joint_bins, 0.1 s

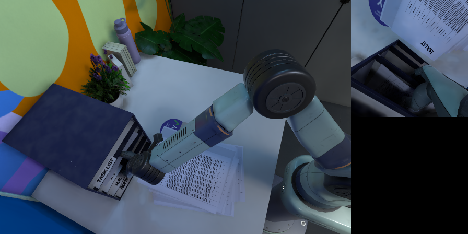R joints 0 45 31 90 91 -33 90, 709 171 882, 99 -5 -14, -14 1 -99, 36, tips 15 21 124, 21 72 126, 4 72 126, -13 72 122, -28 73 109. Camera 326 274 1569, 30 -40 -86, -91 -39 -13

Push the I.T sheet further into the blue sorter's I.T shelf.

129 127 127 130 125 129 131 69 128 126 128 128 128 128 128 128 128 128 128 128 128 128 128
